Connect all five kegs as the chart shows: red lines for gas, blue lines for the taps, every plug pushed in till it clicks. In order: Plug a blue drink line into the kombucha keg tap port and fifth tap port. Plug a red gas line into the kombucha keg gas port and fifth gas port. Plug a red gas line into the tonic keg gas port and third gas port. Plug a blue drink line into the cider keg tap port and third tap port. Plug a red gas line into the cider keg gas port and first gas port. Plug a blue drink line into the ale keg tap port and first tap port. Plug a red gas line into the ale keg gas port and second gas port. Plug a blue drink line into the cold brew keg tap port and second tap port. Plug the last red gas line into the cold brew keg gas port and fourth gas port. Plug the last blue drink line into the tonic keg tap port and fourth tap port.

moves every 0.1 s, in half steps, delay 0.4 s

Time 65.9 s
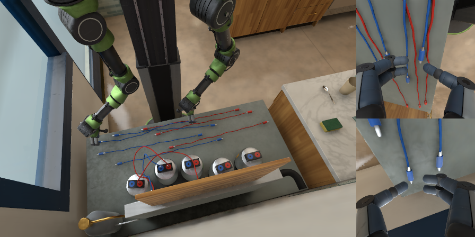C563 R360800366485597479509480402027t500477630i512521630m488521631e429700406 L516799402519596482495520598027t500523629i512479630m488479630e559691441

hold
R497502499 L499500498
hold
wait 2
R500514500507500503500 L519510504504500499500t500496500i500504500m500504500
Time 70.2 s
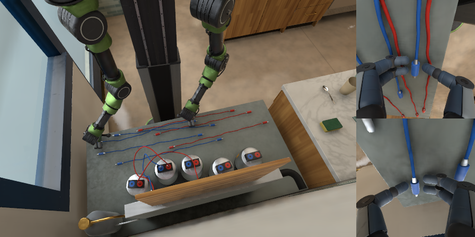C563 R359812367482598491510493401026t500478630i512521630m488521631e419701399 L517812403518598495496506600023t500520630i512480631m488480631e546696437

Rt500505500i500495500m500495500 Lt500495500i500505500m500505500
Rt500504500i500495500m500495500 Lt500496501i500505500m500505500
Rt500504501i500495500m500495500 Lt500501501i500505500m500500499
Rt500499501i500495500m500500499 Lt500499500i500501500m500502499
Rt500500501i500499500m500499499 Lt500493496i500504497m500506496
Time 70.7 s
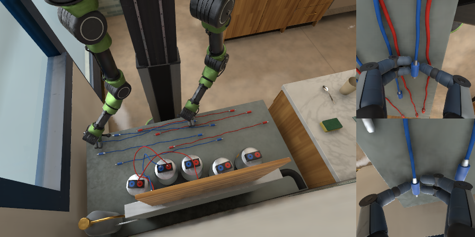C563 R359812367482598491510493401014t500484629i512516630m488515631e419701399 L517812403518598495495506600012t500515629i512486631m488485631e546696437

Rt500507496i500496497m500494497 Lt500487491i500509494m500512494
Rt500513491i500491494m500488494 Lt500483488i500513492m500515492
Rt500517487i500488492m500485492
Rt500516489i500487493
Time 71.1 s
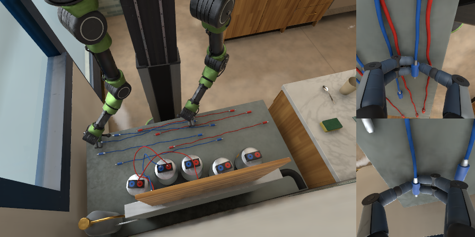C563 R359812366482598491510493401010t500486629i512512631m488514631e419701399 L517812403518598495495506600009t500513629i512488630m488486631e546696437

hold
hold
R501500502t500514491
hold
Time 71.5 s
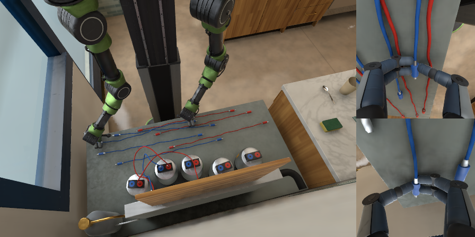C563 R359812366482598491510493401007t500489627i512512630m488513630e419701399 L516812403518598494495507600007t500511627i512488630m488487630e546696437

L501500502
R501500502
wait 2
R514462496494496499500 L498472497497498499500
R529422486491490497500 L495444489493496500500
R550396467490480492500 L503430465492490506500
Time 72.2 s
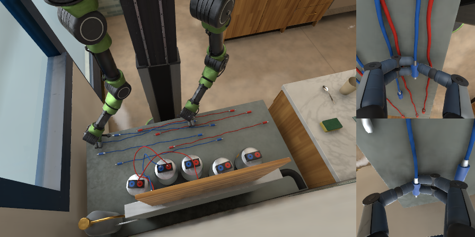C563 R359812366482598491510493401006t500489627i512512630m488513631e419701399 L517812403518598494495507600007t500511627i512488630m488487630e546696437

R564392448491472489500 L513434441492484513500
R574394434491464487500 L523438420495478518500
R579394428490462485500 L527440410493476519500
R581392427491460482500 L531440405494476521500
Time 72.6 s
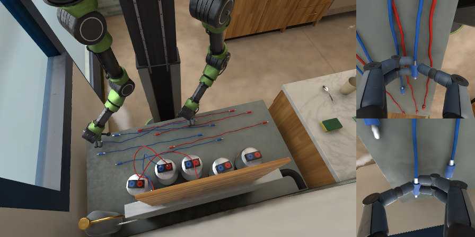C563 R364802364485598486515489402006t500489627i512512630m488513631e427700406 L516805400517598492493510599007t500511627i512488630m488487630e549695441

R583392426489460483500 L532440404493476522500
R585392429489460483500 L532440404491474523500
R589392431487460484500 L534440407489474524500
R591392435484460484500 L534440410486476526500
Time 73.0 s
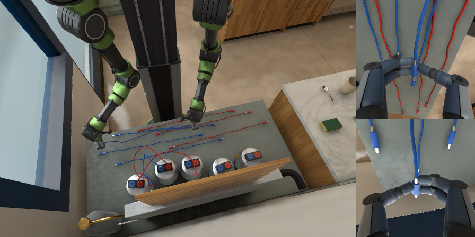C563 R377783352496598479535482408006t500489627i512512630m488513631e430699416 L520794386506599490478511597007t500511627i512488630m488487630e534694448

R595394437483458485500 L533438413483476528500
R600396441482458483500 L531440420478476529500
R604400443481458486500 L528440426474476529500
R610408446481458486500 L526444435470476527500
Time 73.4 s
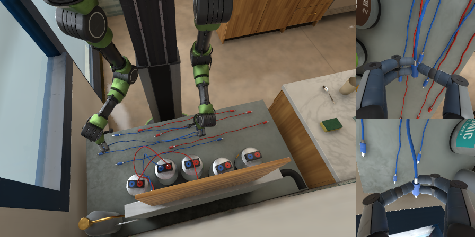C563 R393764339511596473554472421006t500489627i512512630m488513631e427698420 L526783369493598484461512591007t500511627i512488630m488487630e523697441

R619416447481456486500 L527448439468476528500
R627428449481456486500 L526452442467476527500
R634438452482458488500 L527454443467478527500
R641452456485458488500 L526456442467478527500
